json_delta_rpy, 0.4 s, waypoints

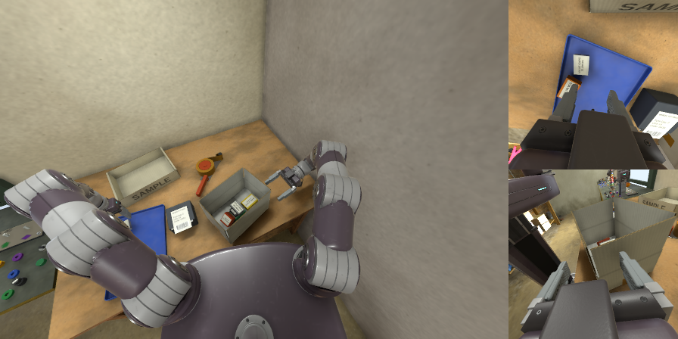R 408 -152 167, -39 88 -28, 92 40 -4, 94. L 378 543 123, 0 -2 -100, 36 -93 2, 56. Base. Camera 17 -9 868, 59 -8 -80, -13 -99 0

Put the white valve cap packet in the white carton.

{"right": {"position": {"x": 0.0, "y": 0.3, "z": 0.0}, "rotation": {"roll": 0.4, "pitch": -0.4, "yaw": -0.2}}, "left": {"position": {"x": -1.6, "y": 38.4, "z": -43.9}, "rotation": {"roll": 0.4, "pitch": 0.0, "yaw": 5.0}}, "base": {"forward": 0.1, "left": -0.2, "turn_left": 0.0}}
